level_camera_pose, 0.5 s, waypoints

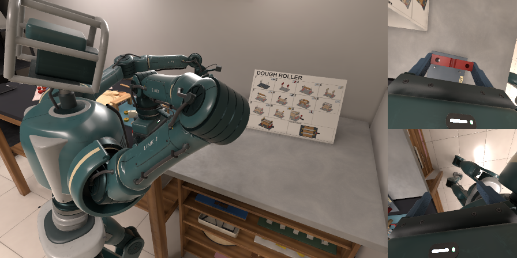R -117 440 589, 0 100 -1, -38 -1 -93, 110. L 95 501 1053, 44 87 -23, -47 0 -88, 89. Base. Camera 1573, 0 52 85, 100 0 0
R471610397500600499462499407110 L524625513544587477453500412089 B500500500

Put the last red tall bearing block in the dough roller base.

R471610397500600500462500407110 L524628513544587477453500412079
